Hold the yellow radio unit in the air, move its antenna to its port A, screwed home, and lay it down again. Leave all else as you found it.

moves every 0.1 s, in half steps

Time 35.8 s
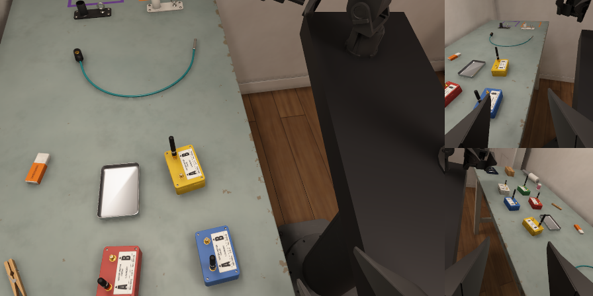C556 R529593383464531412407479530075 L529601272458528586587485547075

hold
R491500496503494511500 L495500503493506511500
R478502490510482527500 L490502508481516526500
R463504483518468546500 L484502515469526548500
R449504475526454562500 L480500522457538566500
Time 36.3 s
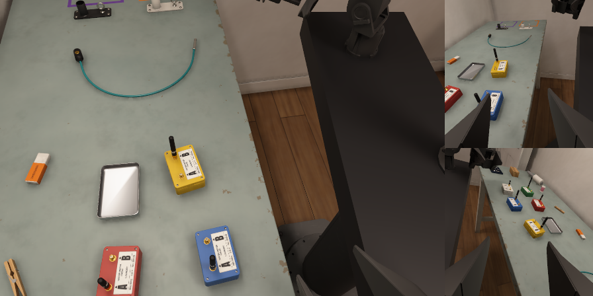C556 R528593381470532410406473522075 L529601274461529587590492543075

R441508471531446576500 L475500525449544582500
R441512465535440581500 L475500527444546591500
R443514463535436583500 L474500529441548597500
R443516463533436582500 L476498529440548600500
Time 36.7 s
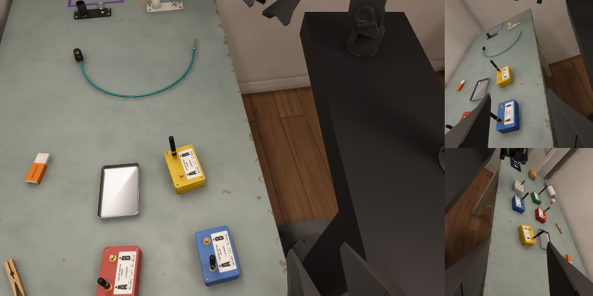C556 R521593376483536408418443493075 L527600278467534588593530523075

R443520463533434584500 L476496529439550604500
R443526463531432584500 L474492529440550609500
R445530464529432583500 L474492529441550611500
R445534464527430583500 L472494528444550610500
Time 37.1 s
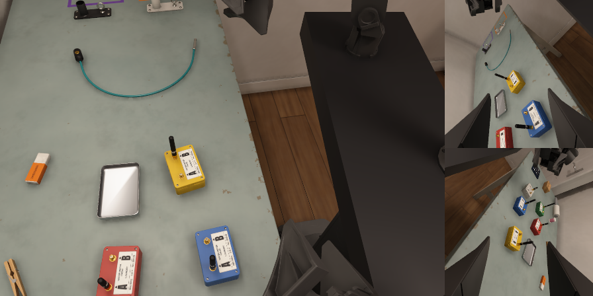C556 R514594370495543410447422466075 L525599282471540587574567494075

R449536465523428582500 L473498526444550608500
R453538464522428578500 L471500526447550606500
R455540466518426577500 L468500527447550606500
R457542467516424576500 L468500527448552609500
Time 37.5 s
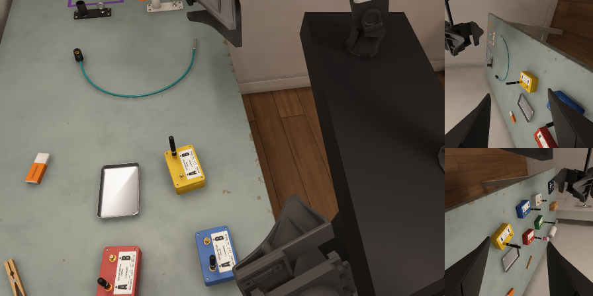C556 R507597365505550414488414450075 L523599287473545585539586466075

R456546469514422576500 L466500529450552609500
R454550470514422578500 L464498528452552610500
R452554469512420577500 L462498528454552610500
R452558469509420579500 L460496527454550610500
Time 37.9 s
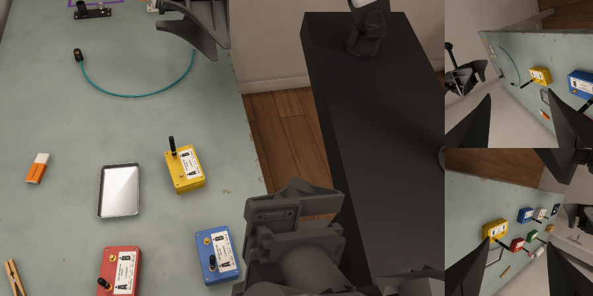C556 R501601359514557419532420449075 L522600291473549583494585448075

R446562470507418580500 L462500528454550610500
R437566470506418584500 L467506527456550609500
R432570469503416585500 L469508525456550609500
R432572469502416585500 L467508525458550609500
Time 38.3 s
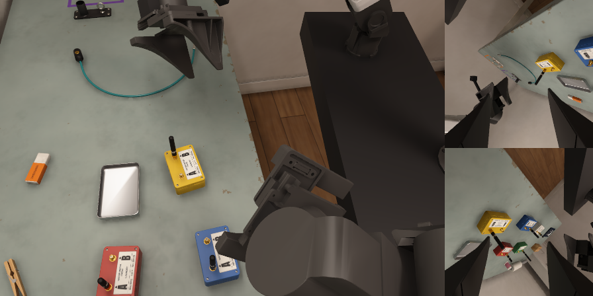C556 R494608354520564425570438465075 L520601296471551581451565442075

R430576466500414582500 L465506526458550609500
R430578466500414582500 L467506527460550610500
R430580466499412580500 L467510525459550607500
R430580466499412580500 L467508525461550608500
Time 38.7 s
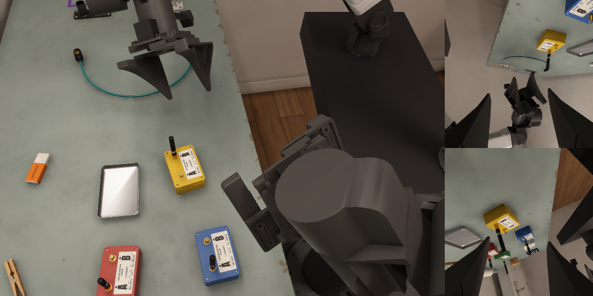C556 R487616349523570432593464494075 L518602300468550580419529449075

R432574467498416576500 L468504523464546604500
R437568470497424569500 L468500521468542597500
R444556476498436559500 L471496516473534582500
R453544480499450547500 L474494512479526567500
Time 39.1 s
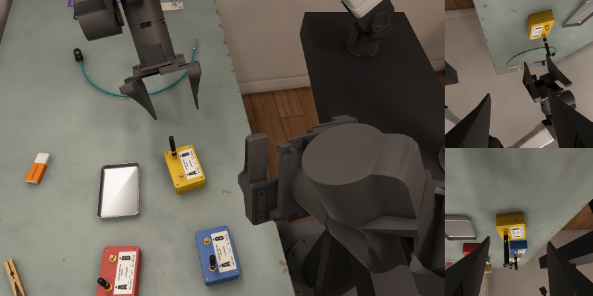C556 R482623345524574437597487521075 L516603303465549580407495463075

R462532486499464537500 L478492507485518550500
hold
hold
R484514498501490511500
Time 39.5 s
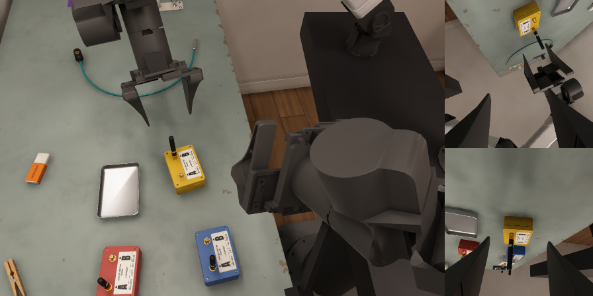C556 R478625344521576439594501534075 L513603304463547580407476471075

hold
R492514498
R501510488500498502500
R512504468496502501500
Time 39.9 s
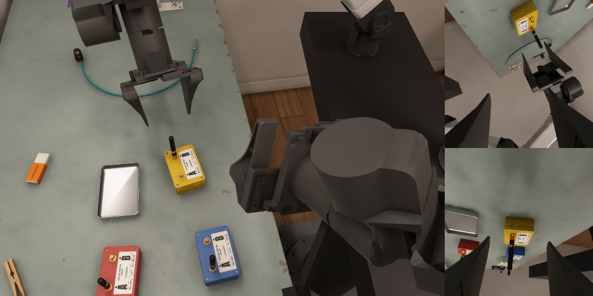C556 R478625343521577439594502535075 L513602304462547580408475471075

R521510450494502500500
R531522434
R537540427492502498500
R531560425492502498500
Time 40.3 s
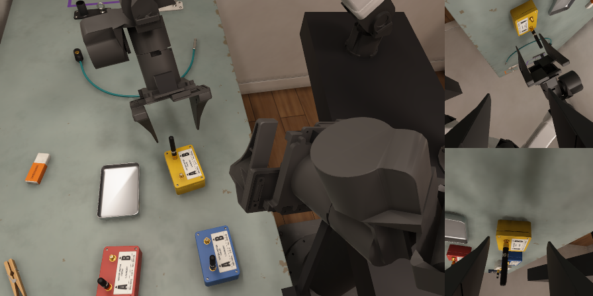C556 R483631337524576440593499536075 L513602304462546580408475471075

R522566435494504499500
R511566449
R505560462
R505556472
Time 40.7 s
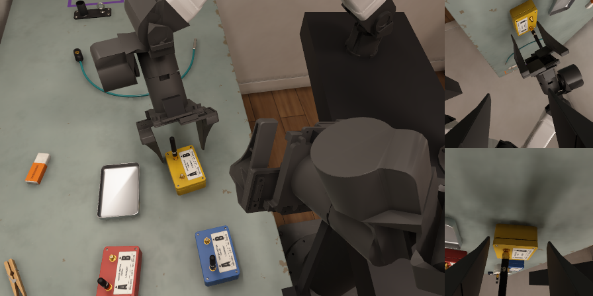C556 R484637331522575438594501535075 L513602304462546580408475471075

R507550481
hold
hold
R508522494
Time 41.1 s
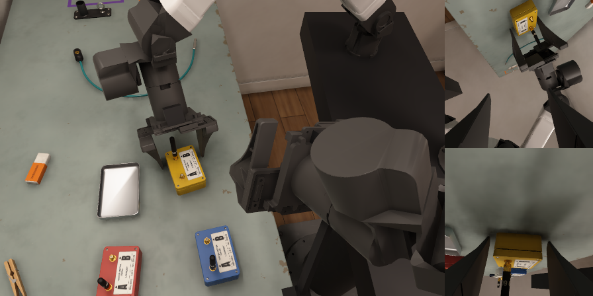C556 R484640330522575438594501534075 L513602304462547580408475471075

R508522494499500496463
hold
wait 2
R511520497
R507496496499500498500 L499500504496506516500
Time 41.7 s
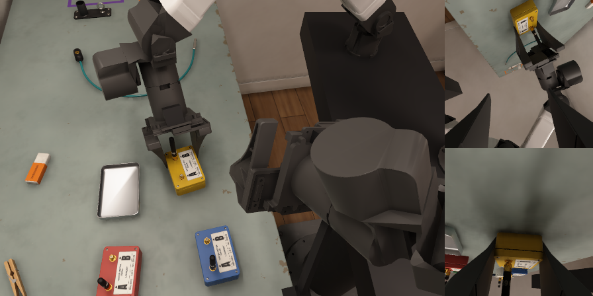C556 R484640329521575438594502534054 L513602304462547580408475471075

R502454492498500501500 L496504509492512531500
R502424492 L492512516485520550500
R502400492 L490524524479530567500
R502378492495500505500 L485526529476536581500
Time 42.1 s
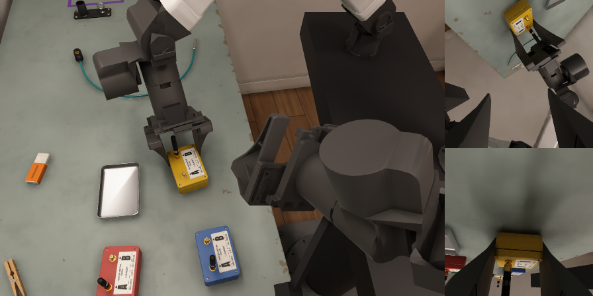C556 R485638330523575439594499534054 L513604306462545581410461480075

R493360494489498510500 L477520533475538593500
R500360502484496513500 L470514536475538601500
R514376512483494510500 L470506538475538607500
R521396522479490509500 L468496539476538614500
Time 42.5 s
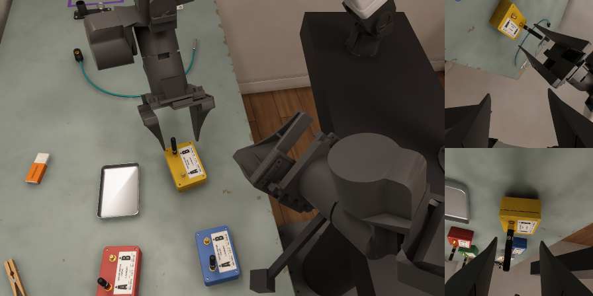C556 R484623330520574436594505535047 L512610310461541583427432500075

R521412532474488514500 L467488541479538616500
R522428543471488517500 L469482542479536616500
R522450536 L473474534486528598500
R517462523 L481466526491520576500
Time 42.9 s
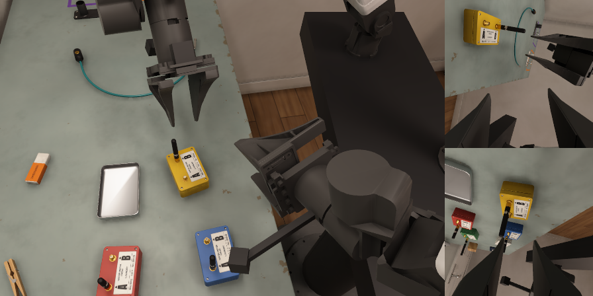C556 R486615336518569430592513537038 L510614314460535585459411517075

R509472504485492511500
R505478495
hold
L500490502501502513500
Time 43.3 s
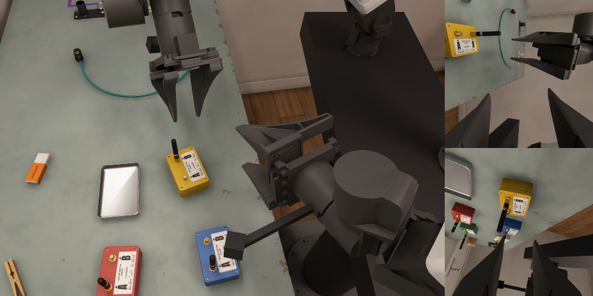C556 R487614336518568429591515538038 L508608315458527586475405518075

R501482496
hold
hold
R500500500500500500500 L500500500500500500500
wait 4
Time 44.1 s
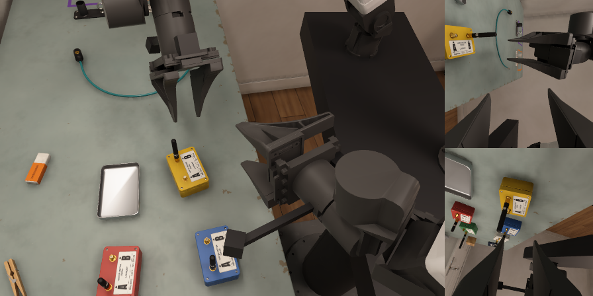C556 R487614336519567429591516539038 L507607316457525587477404517075

R494520500510502494514
R485540500517502488535
R478564497527504482500
R471586493532504479505
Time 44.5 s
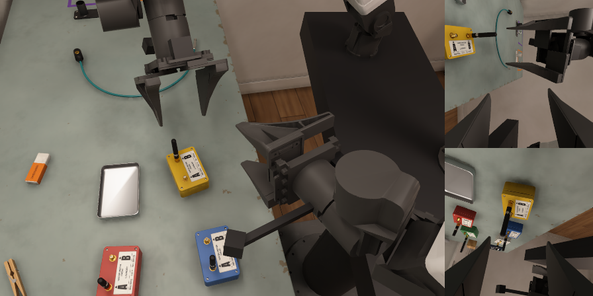C556 R485617335520569431591513539075 L507607316457525587477404517075

R480604489532504481500
R496614484
R507610481519502488500
R510602476514502493500
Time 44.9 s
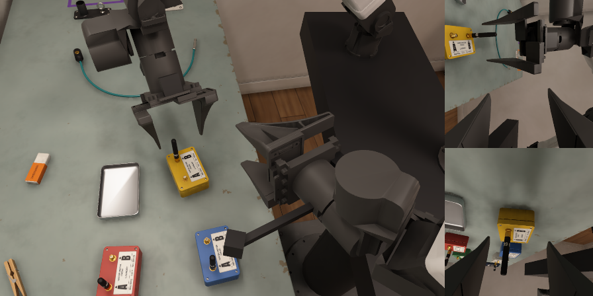C556 R484629333525574438592502539075 L507607316457525587477404517075

R507592471
R511586474
R510576478
R508562485
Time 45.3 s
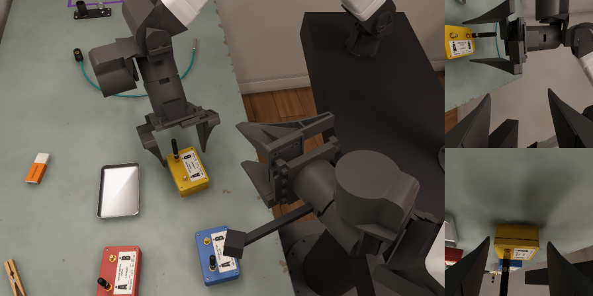C556 R485638329525575439592501539075 L507607316457525587477404517075

hold
hold
hold
R506526501505502497500
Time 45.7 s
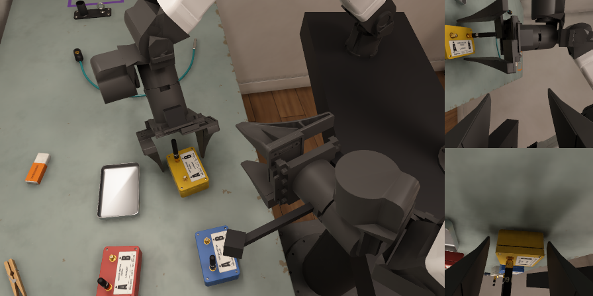C556 R484639328524575439592502539075 L507607316457525587477404517075

hold
hold
R509526504505502495462
hold
hold
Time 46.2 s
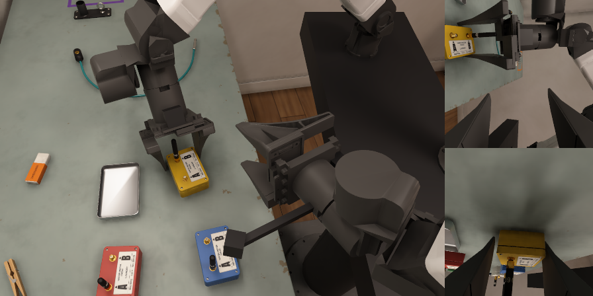C556 R484639328523575439592502538055 L507607316457525587477404517075

hold
R510516502 L502502500
R502474499502500500500 L507508504497504505500
R495426495499500504500 L510516509495510511500
R493388496495500505500 L512516511493512519500
R494356499492498508500 L511518515492514525500
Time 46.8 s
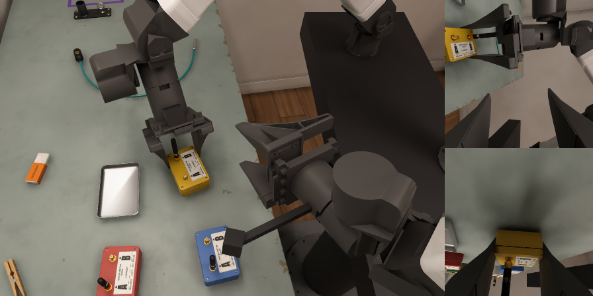C556 R485637329525576440592500538054 L507609316458526587480404519075

R500338506483496510500 L511512515492514531500
R514336520476494515500 L508500518493516535500
R526352537467492518500 L505490522496516540500
R530376553459492523500 L502486523498516541500
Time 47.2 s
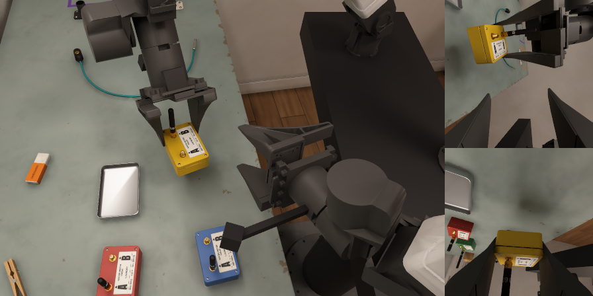C556 R484619331520573435592510539054 L507611317459525588491403523075

R536408563457492522500 L501480523498514541500
R535432558460492521500 L498478524501512537500
R523446539462490519500 L497472522502510533500
R514452518466490520500 L497472522503510530500
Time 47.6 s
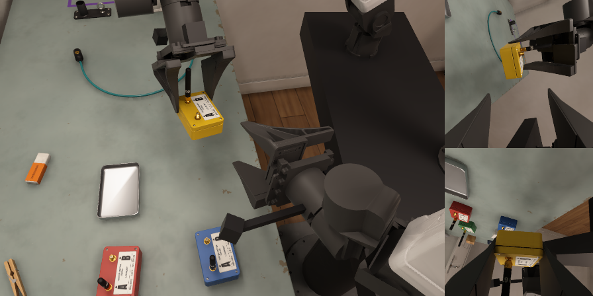C556 R490613341518566427591517538054 L507611319459521589504403525075

R508458502
R504462493 L498476516
hold
hold
